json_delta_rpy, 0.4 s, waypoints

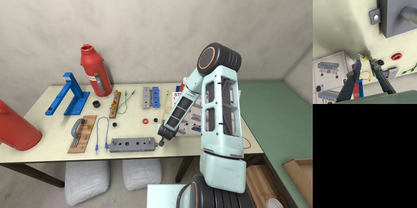R 479 81 38, 59 -2 -81, 4 100 0, 30. Base. Head 0 47. Camera 0 135 782, 68 0 -73, 0 -100 0

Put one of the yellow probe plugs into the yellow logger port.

{"arm": {"position": {"x": 35.0, "y": 14.1, "z": 49.1}, "rotation": {"roll": -2.7, "pitch": -2.9, "yaw": -0.9}}}
